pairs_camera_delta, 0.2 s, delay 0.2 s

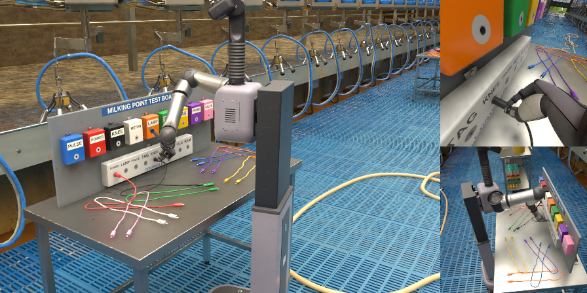R -273 59 2008, -58 69 44, 57 -4 82, 0, tips 11 35 104, 13 48 106, 6 38 53, -9 36 47. Base. Camera 1530, 0 -95 -30

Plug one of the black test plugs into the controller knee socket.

position x=+3 y=+3 z=+1 rotation rx=+0.1 ry=-0.4 rz=+0.3 thumb thumb_x=+2 thumb_y=+5 thumb_z=-2 index index_x=+2 index_y=-10 index_z=-3 middle middle_x=+0 middle_y=-1 middle_z=+3 ring ring_x=+0 ring_y=-1 ring_z=+3 | base forward=+1 left=+0 turn_left=+0.0
